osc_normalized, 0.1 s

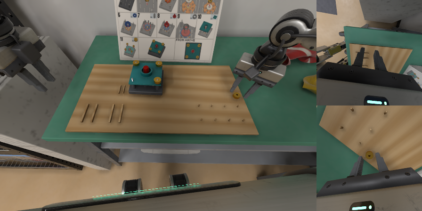R 375 -323 40, 0 0 -100, 65 76 0, 37. L 398 276 127, 0 0 -100, 97 -25 0, 28. Base. Head -6 56. Camera 111 -8 390, 56 -6 -83, -11 -99 0

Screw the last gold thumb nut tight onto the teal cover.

[0.004, 0.004, -0.024, 0.000, 0.000, 0.000, 0.33, 0.000, 0.000, 0.000, 0.000, 0.000, 0.000, 0.51, 0.000, 0.000, 0.000, 0.000, 0.000]
